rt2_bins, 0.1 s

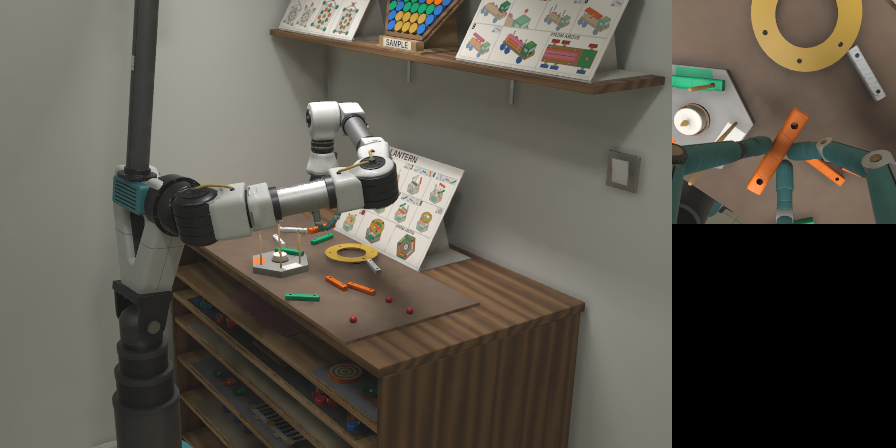R 505 -80 142, 0 0 -100, 3 -100 1, 12, tips 0 -19 199, 6 6 198, -9 6 198. Base. Camera -832 -1754 863, 60 73 -32, 77 -64 0

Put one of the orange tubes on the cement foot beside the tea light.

0 122 136 129 129 128 142 255 128 128 128 128 128 128 128 128 128 128 128 128
